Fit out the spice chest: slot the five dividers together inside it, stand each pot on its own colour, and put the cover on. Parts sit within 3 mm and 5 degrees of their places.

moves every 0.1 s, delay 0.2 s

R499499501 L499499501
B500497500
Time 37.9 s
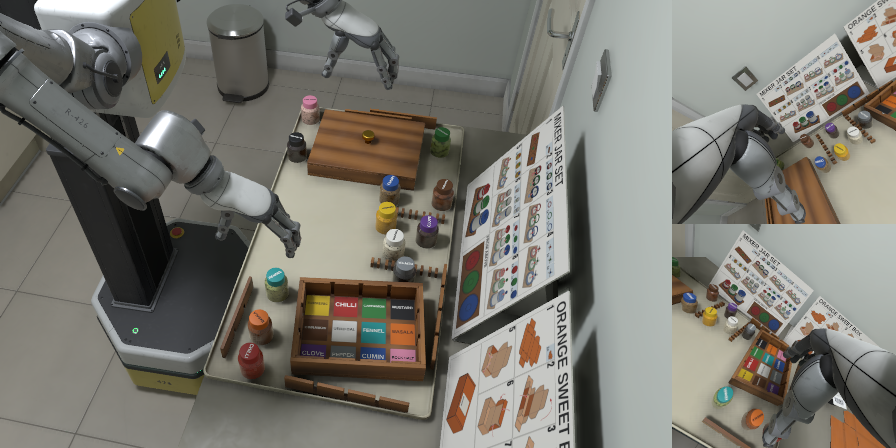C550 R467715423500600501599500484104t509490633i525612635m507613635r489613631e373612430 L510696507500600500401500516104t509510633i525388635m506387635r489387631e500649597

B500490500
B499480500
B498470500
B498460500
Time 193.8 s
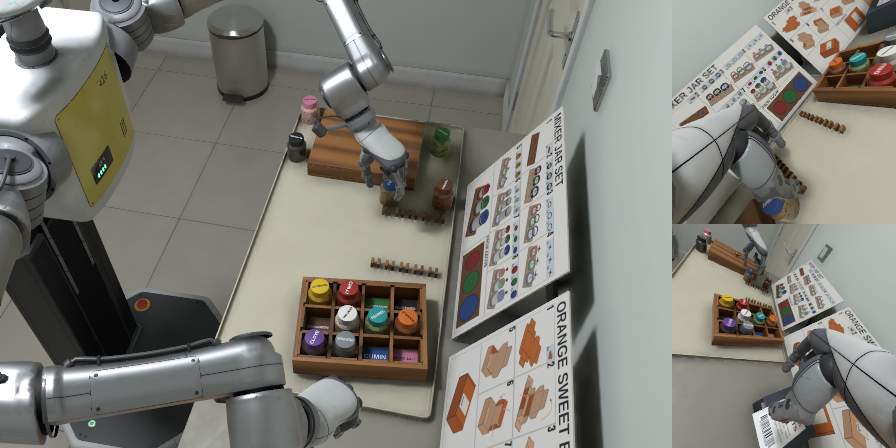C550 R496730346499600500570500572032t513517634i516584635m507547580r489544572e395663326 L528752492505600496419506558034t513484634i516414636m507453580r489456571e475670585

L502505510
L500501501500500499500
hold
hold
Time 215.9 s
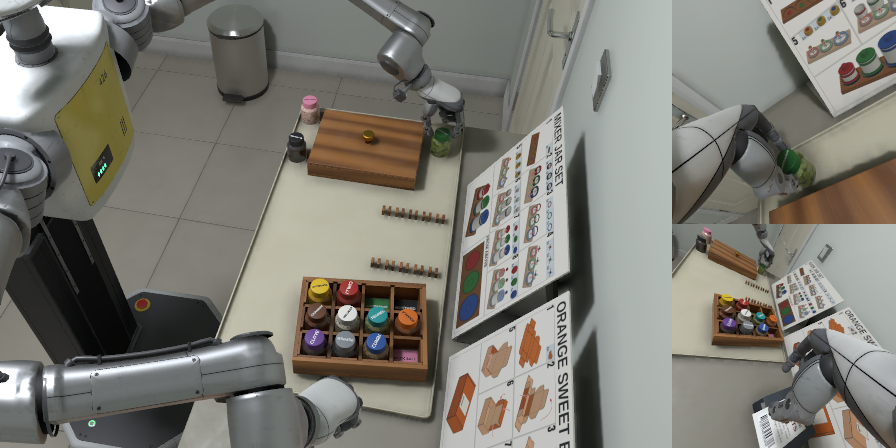C550 R496730346499600500570500572032t513517634i516584635m507547580r489544572e395663326 L564762542506600499401506510021t514477634i516427636m507453580r489456571e471676591

Lt500493499i501508498m500500499r500500499
Lt501486497i502514496m500500496r500500497
L499497500t501482496i502517495
L498492500t501482496m500500497r500500497
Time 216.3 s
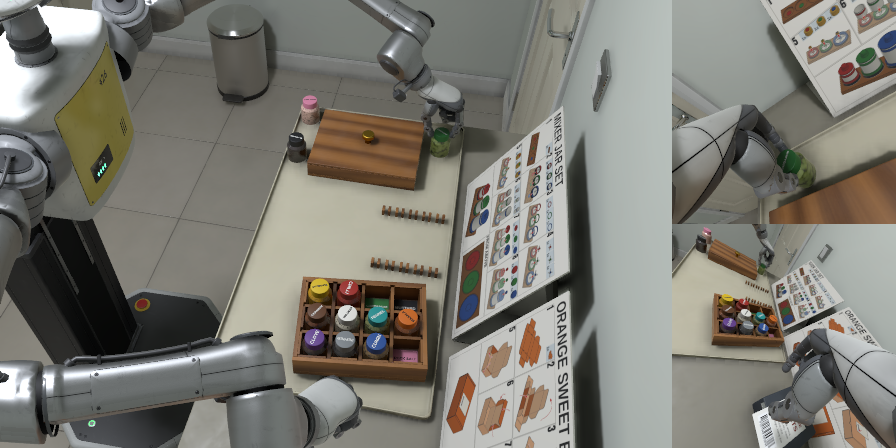C550 R496730346499600500570500572032t513517634i516584635m507547580r489544572e395663326 L564762542506600499401506510019t514476634i516429636m507453579r489456570e471676591

L496479495500501500500t502481496i503518495m500500497r500500497
L493469487500502500500t501481496m500500497r500500497
L487469468500504500500t502481496m500500497r500500497
L480478450500507500500t501482495m500500497r500499497e509486485
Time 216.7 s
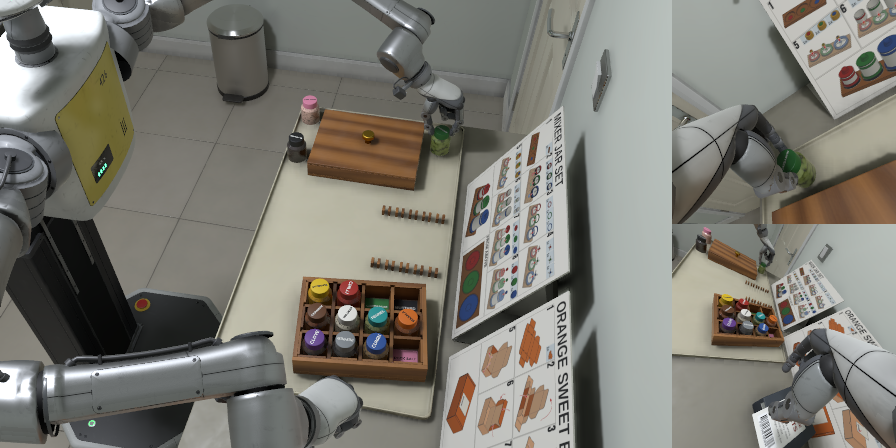C550 R496730346499600500570501572032t513517634i516584635m507547580r489544572e395663326 L563757540506600499401506511018t514475634i517430636m507453575r489456566e470672592

L477485439500508501500t501482495i502518494m500500497r500499497e513488479
L476489438500508501500t501482495m500500497r500499497e515492476
L475491438500508500500t501482496m500500497r500499498
L475492439500508500500t501481496m500499498
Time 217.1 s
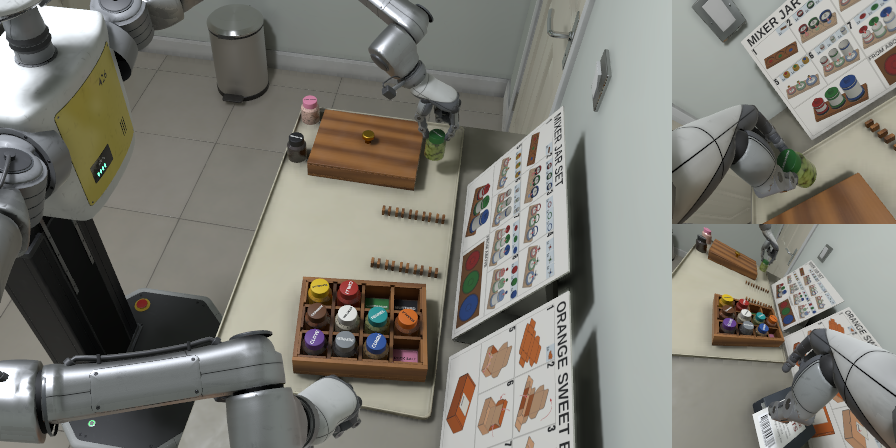C550 R496730346499600500570500572032t513517634i516584635m507547580r489544572e395663326 L555748520506600499402506520018t514475634i517430636m507453571r489455562e474666585

L475492439500508500500t501481496m500499498r500498499
L475493439499509501500t502481496
L476495439499509500500t502481496
L476496439500508500500t502481496
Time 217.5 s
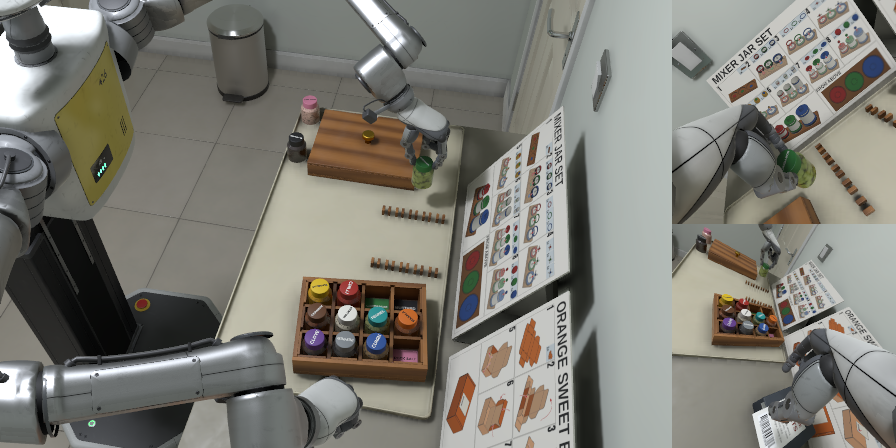C550 R496730346499600500570500572032t513517634i516584635m507547580r489544572e395663326 L546745494506600498405506531018t514476634i516430636m507452568r489454560e480665573

L476495438500508500500t502481496e515499455
L475496438500508500500t502481496e513498453
L475497439499508500500t502481496
L475498440499508500500t501481496
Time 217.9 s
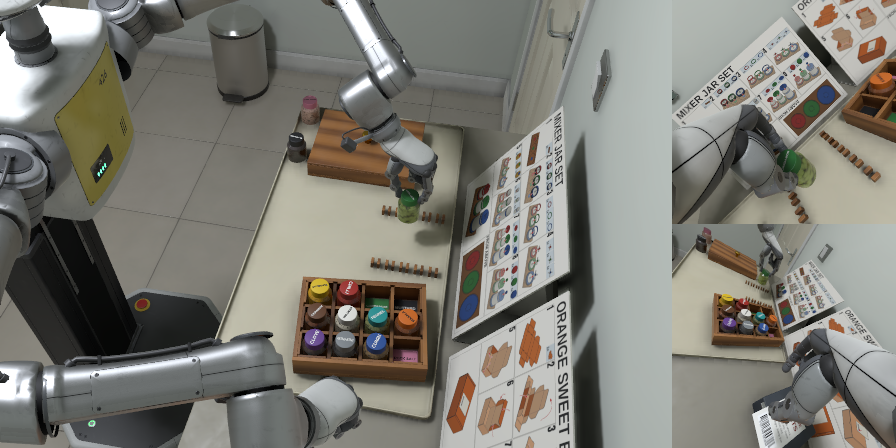C550 R496730346499600500570500572032t513517634i516584635m507547580r489544572e395663326 L536744467505600498410506542018t514476634i516430636m507452568r489453560e486664556

L476499440499508500500t501481496
L477502441500508500500t501481496
L479505449500507500500t501481496
L483507460499506499500t501481495
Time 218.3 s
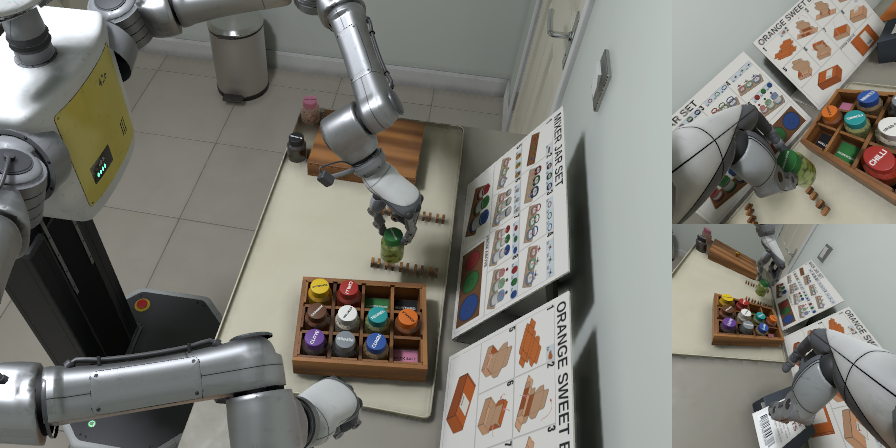C550 R496730346499600500570500572032t513517634i516584635m507547580r489544572e395663326 L526744441505600497415506552018t514476634i516430636m507452568r489453560e489666536

L489506477t501481495
L495503493t501481495
L499500501t501482496
Lt501482496
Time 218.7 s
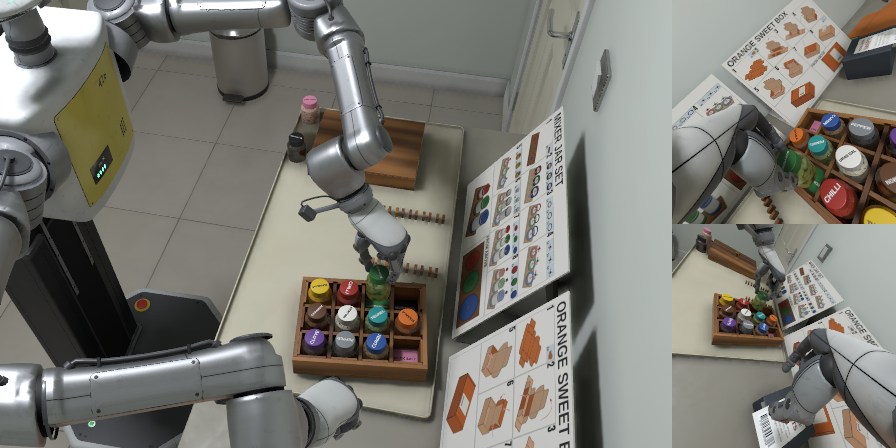C550 R496730345499600500570500572032t513517634i516584635m507547580r489544572e395663326 L521747426505600496419506558018t514476634i516430636m507452568r489453560e490669526

Lt501482496i503517495
Lt501481496
Lt501481496
Lt501481495
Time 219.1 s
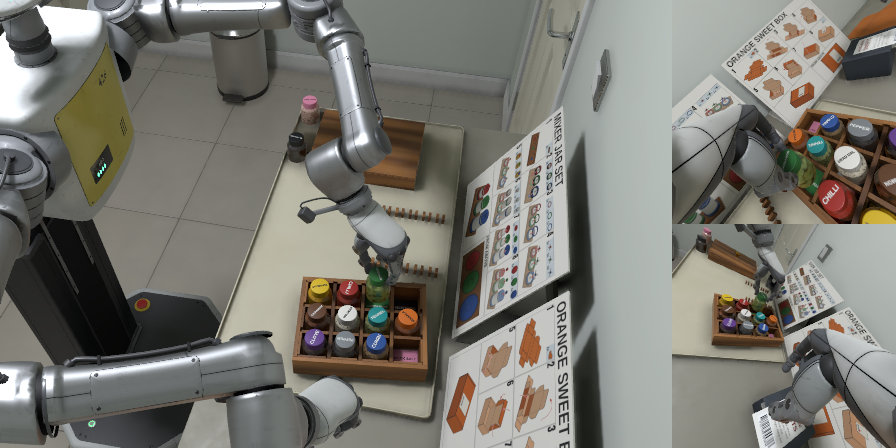C550 R496730346499600500570500572032t513517634i516584635m507547580r489544572e395663326 L521747426505600496419506558018t514476634i517430636m507452568r489453560e490669526

L499499503t501481495
Lt501481495
Lt501482496
Lt501482496
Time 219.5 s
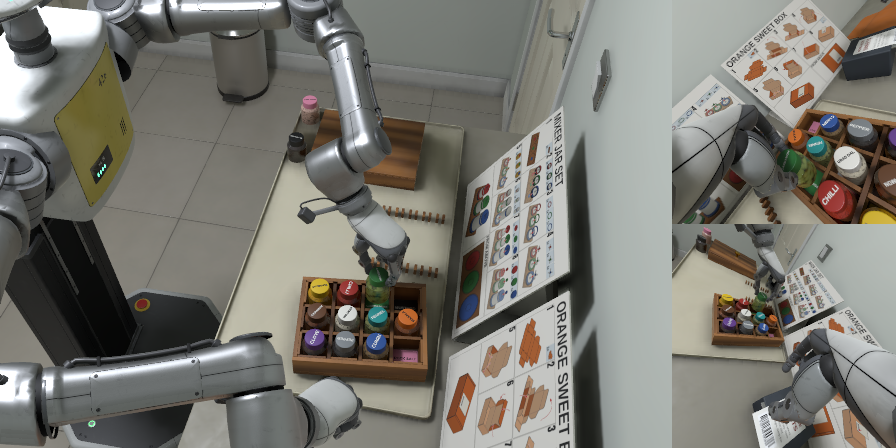C550 R496730346499600500570500572032t513517634i516584635m507547580r489544572e395663326 L521747427505600496419506558018t514475634i517430636m507452568r489453560e490669526

Lt501482496
Lt501481495
L500501502t501481495
L500505502501500501500t502481495
L500511502501500502500t501482496
L500516501t501482496
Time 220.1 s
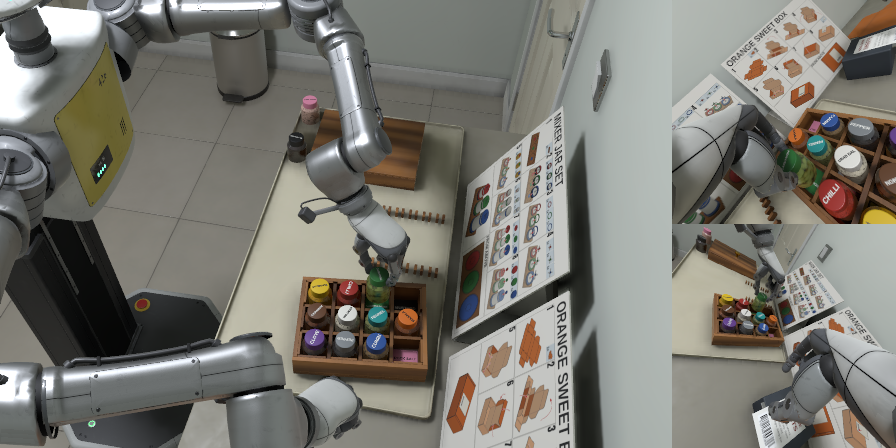C550 R496730346499600500570500572032t513517634i516584635m507547580r489544572e395663326 L521748427504600496419506558018t514475634i517430636m507452568r489453560e490670526

L500519501t502482496
L499519501t502481496
L499516501t502481496
L499511502t502481495
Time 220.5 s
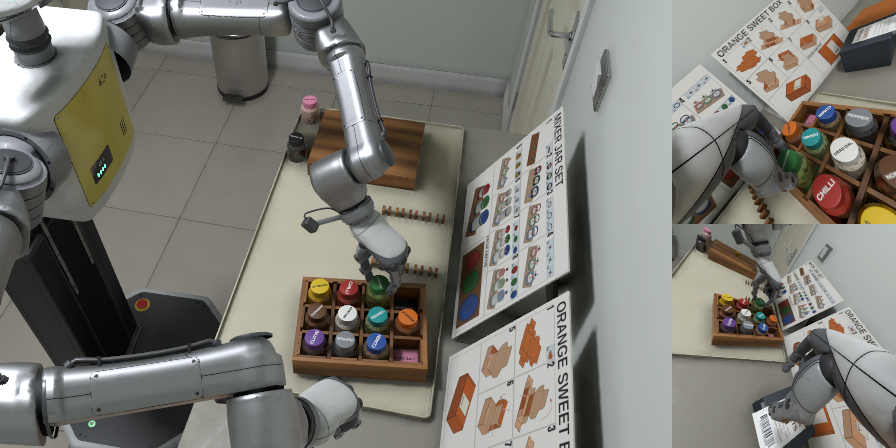C550 R496730346499600500570500572032t513517634i516584635m507547580r489544572e395663326 L521756427503600497419504558018t514475634i517430636m507452568r489453560e490675525

L499505502t502481495
Lt502481495
Lt502482496
L499499501t502482496
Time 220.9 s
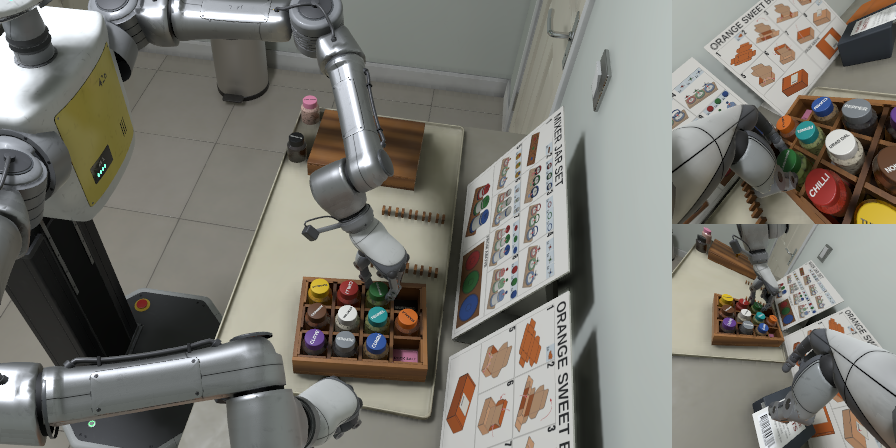C550 R496730346499600500570500572032t513517634i516584635m507547580r489544572e395663326 L521759427503600497419504558018t514475634i517430636m507452568r489453560e490677524

Lt502482496
Lt502482495
Lt501486497i501513496
Lt500495499i500505499
L499500501t500501500i500499500
hold
Li501499500
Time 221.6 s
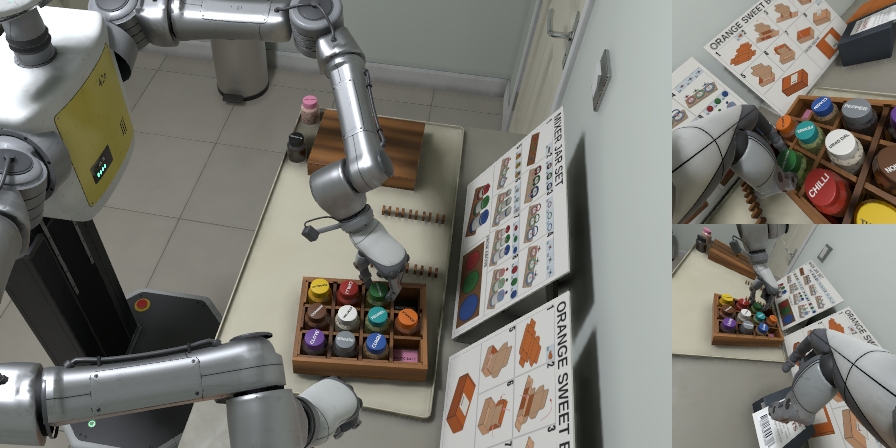C550 R496730346499600500570500572032t513517634i516584635m507547580r489544572e395663326 L521759427503600497419504558019t514476634i516429636m507452568r489453560e490677524

L498498502t500501500
L498495502t499503500i500497500
L499487501t499506500i500492500m500501504r500502503
L498480504t499507500i500489500m500501506r500503507
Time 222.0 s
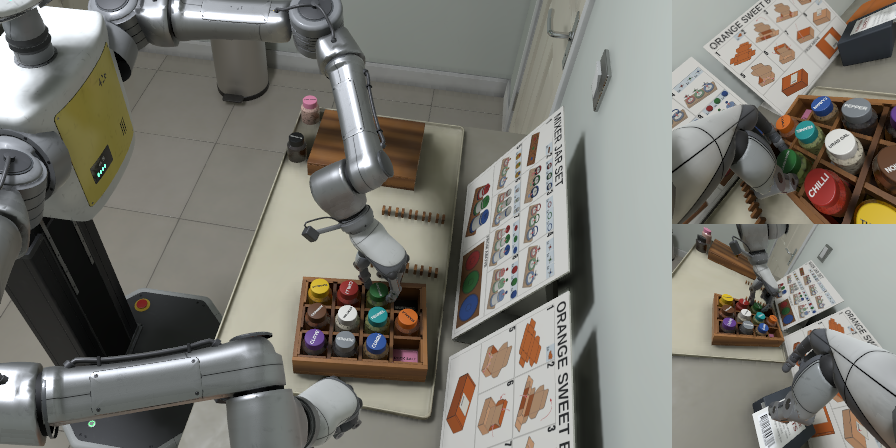C550 R496730346499600500570500572032t513517634i516584635m507547580r489544572e395663326 L521760427503600497419504558022t514478634i517427636m507452568r489453560e490677524

L493480518t499507500i499490500m499500507r500503507
L486485535t499503500m499500507r500501506
L480489551m500500506r500500504
L476492561500501500500t500498500r500500503
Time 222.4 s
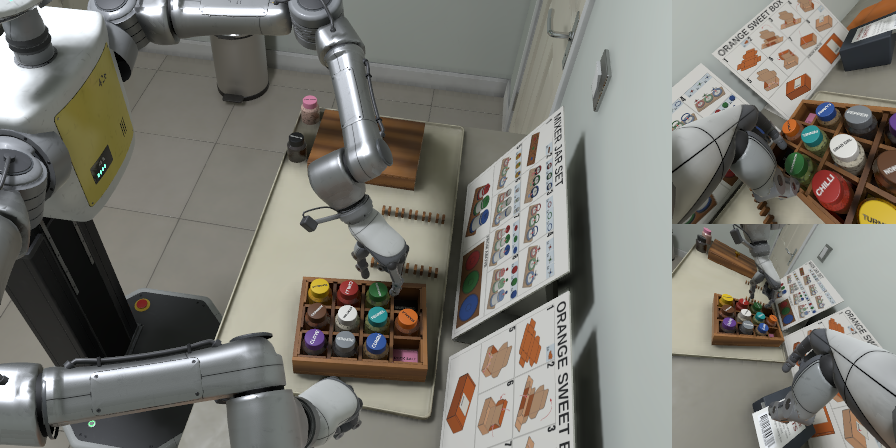C550 R496730345499600500570500572032t513517634i516584635m507547580r489544572e395663326 L520753431504600497419505558035t513485634i517416636m507452574r489456567e490671532

L474495565m500500502
L473498565m500500501
L473499565r500500501
L474499565
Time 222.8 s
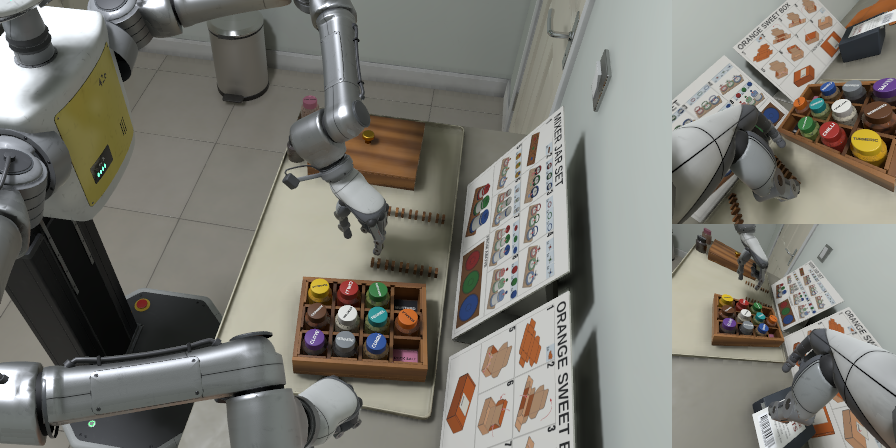C550 R496730346499600500570500572032t513517634i516584635m507547580r489544572e395663326 L510750455505600496419506559034t513484634i516415636m507453579r489456571e486666556

L474500565
L474501566501500500500e469491558
L473502566e464490556
L473501566
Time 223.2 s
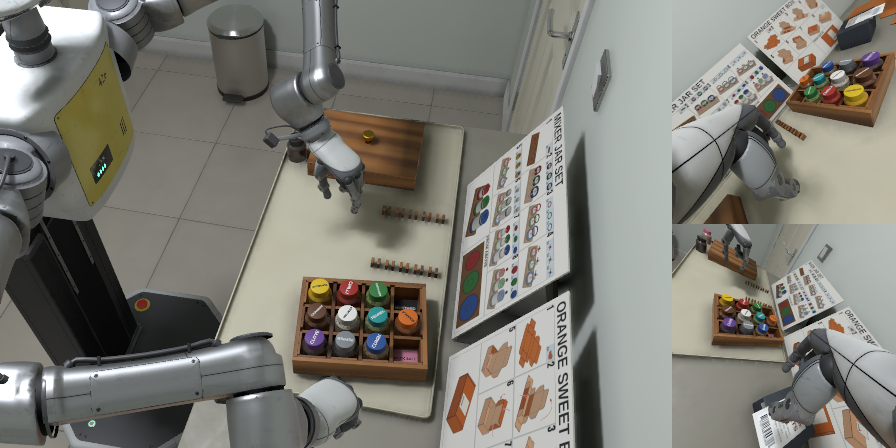C550 R496730346499600500570500572032t513517634i516584635m507547580r489544572e395663326 L500750482505600496419506559034t513484634i516414636m507453580r489456571e475663581

L474502565
L474504565
L474505565
L474506564
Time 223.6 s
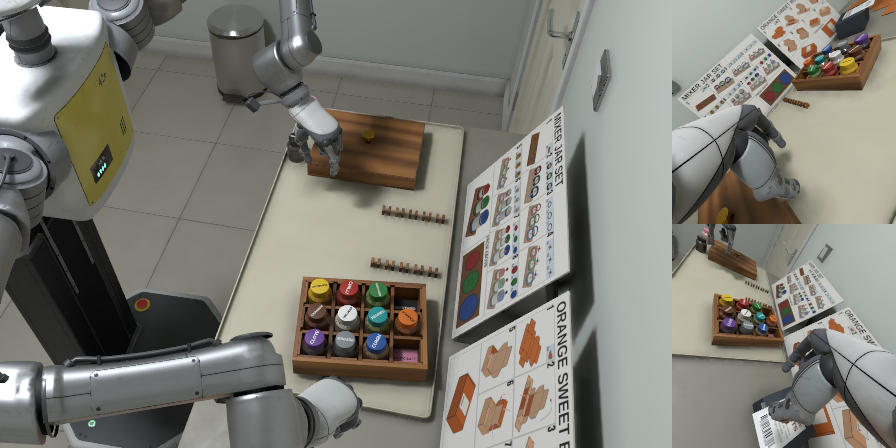C550 R496730346499600500570500572032t513517634i516584635m507547580r489544572e395663326 L489750509505600496419506559034t513484634i516414636m507453580r489456571e455660605

L478508555
L482510544500500500500
L490508525
L496505510
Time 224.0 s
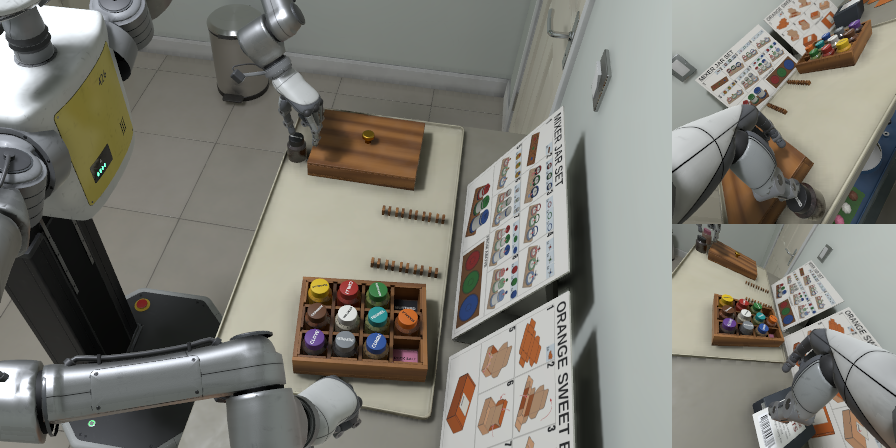C550 R496729346499600500570500572032t513517634i516584635m507547580r489544572e395663326 L479753533505600496419506559034t513484634i516414636m507453580r489456571e429657620

hold
L499500500
hold
hold
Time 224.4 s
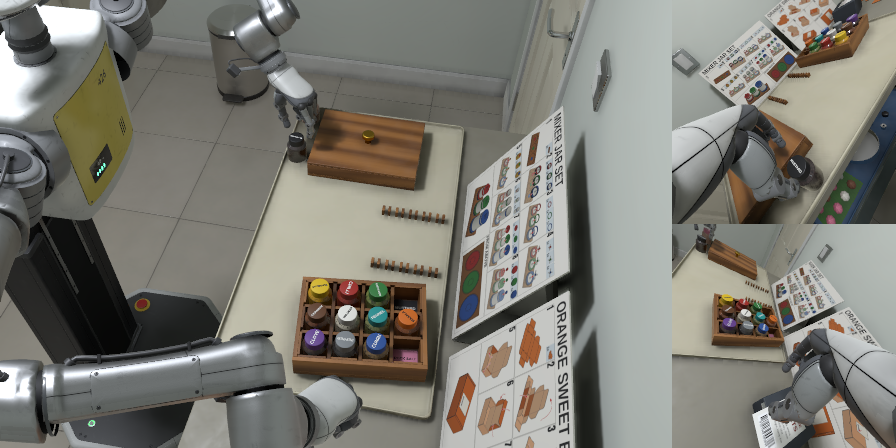C550 R496730346499600500570500572032t513517634i516584635m507547580r489544572e395663326 L478755537505600496419506559034t513484634i516414636m507453580r489456571e427657621

hold
hold
L500500499
hold
